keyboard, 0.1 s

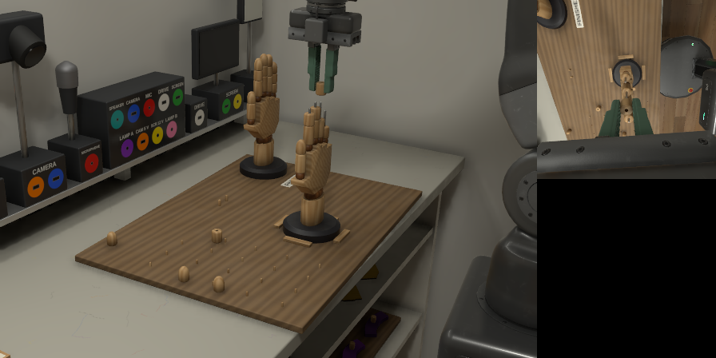R 98 304 1182, 0 100 0, 88 0 -47, 16. Base. Camera 585, 1 38 93, 100 -3 0

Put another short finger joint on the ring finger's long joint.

> f6 x16
